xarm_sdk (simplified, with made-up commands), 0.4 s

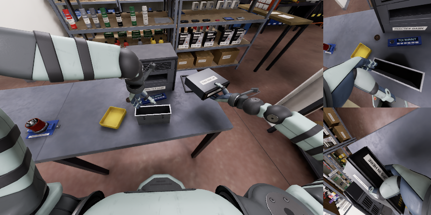R 567 -301 182, 85 44 29, 24 16 -96, 47, tips 13 25 103, 25 85 105, 4 85 105, -11 85 103. L 454 53 185, -10 -51 -86, -40 -77 50, 81, tips 13 11 103, 17 -88 105, 3 -90 106, -11 -90 102. Base. Camera 131 -5 567, 61 -2 -79, -4 -100 0
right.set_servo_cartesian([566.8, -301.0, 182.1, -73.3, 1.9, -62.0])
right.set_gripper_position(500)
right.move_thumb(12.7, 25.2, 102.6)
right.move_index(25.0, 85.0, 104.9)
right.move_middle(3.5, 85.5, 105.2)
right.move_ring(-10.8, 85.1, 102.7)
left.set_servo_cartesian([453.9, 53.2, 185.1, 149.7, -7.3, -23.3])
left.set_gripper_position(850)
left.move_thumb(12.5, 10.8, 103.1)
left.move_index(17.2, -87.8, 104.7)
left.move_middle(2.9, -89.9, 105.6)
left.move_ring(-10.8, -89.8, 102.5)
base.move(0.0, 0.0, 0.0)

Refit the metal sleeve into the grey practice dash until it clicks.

right.set_servo_cartesian([566.7, -300.5, 186.6, -71.9, 2.0, -62.0])
right.set_gripper_position(336)
right.move_thumb(16.6, 56.9, 85.8)
right.move_index(24.2, 67.0, 107.4)
right.move_middle(2.9, 67.4, 105.3)
right.move_ring(-10.9, 71.9, 104.3)
left.set_servo_cartesian([466.5, 39.3, 175.8, 163.7, -6.8, -52.6])
left.move_thumb(12.6, 10.9, 103.4)
left.move_index(17.2, -89.5, 104.5)
left.move_middle(2.9, -90.1, 105.6)
left.move_ring(-10.7, -89.8, 102.5)
base.move(-0.1, 0.0, 0.0)
